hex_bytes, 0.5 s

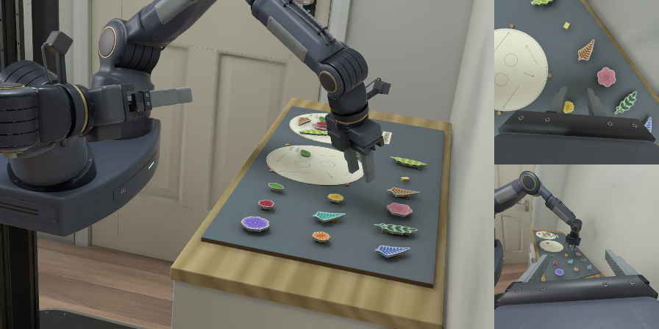R -99 347 1013, 72 7 69, 66 -38 -65, 110. L 270 574 1349, 31 93 21, 55 0 -84, 37. Base. Camera 653, 3 39 92, 100 -8 0

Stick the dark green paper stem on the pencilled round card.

80080080080080080000074BB797DB646812C4CA8E800800800
